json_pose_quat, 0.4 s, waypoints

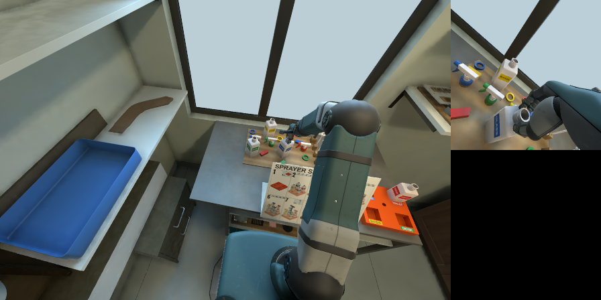R 694 -48 148, 0 0 -100, 100 -10 0, 22, tips 15 27 124, 24 65 126, 6 62 126. Base. Camera 14 187 855, 60 11 -79, 19 -98 0
{"arm": {"position": [0.694, -0.048, 0.148], "rotation": [0.002, 0.741, 0.672, 0.001], "gripper": 0.022, "thumb": [0.015, 0.027, 0.124], "index": [0.024, 0.065, 0.126], "middle": [0.006, 0.062, 0.126]}, "base": [0.000, 0.000, 0.000]}

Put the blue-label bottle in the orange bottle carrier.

{"arm": {"position": [0.694, -0.047, 0.148], "rotation": [0.001, 0.740, 0.673, 0.001], "gripper": 0.034, "thumb": [0.015, 0.022, 0.124], "index": [0.024, 0.073, 0.126], "middle": [0.006, 0.072, 0.126]}}
